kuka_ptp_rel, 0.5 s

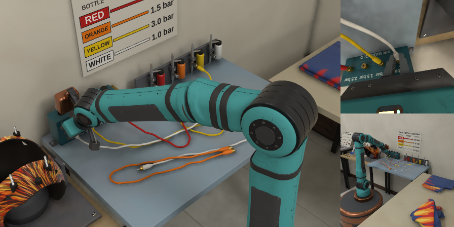R joints -14 -2 118 -16 29 24, 716 137 59, 60 2 -80, -3 100 0, 13. Camera -301 602 992, 60 -50 -62, -65 -76 -1

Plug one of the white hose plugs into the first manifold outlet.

PTP_REL {A1 0.13, A2 -0.18, A3 -0.07, A4 1.31, A5 0.38, A6 -1.04}
GRIP(28.7)
